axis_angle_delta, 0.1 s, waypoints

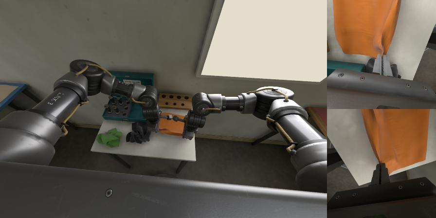R 420 -95 69, 7 9 -99, 99 -13 6, 2. L 443 72 68, 5 -9 -99, -99 13 -6, 3. Base. Head 5 55. Camera 122 6 741, 57 5 -82, 9 -100 0

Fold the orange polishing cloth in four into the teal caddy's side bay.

right position: -2.9 0.1 -3.0; rotation: -0.61 0.77 -0.20 4.6; gripper: 0.2
left position: -2.9 -0.3 -2.9; rotation: 0.76 0.65 0.02 0.4; gripper: 0.2
base: 0.0 0.0 -0.1
head: 0.9 0.0
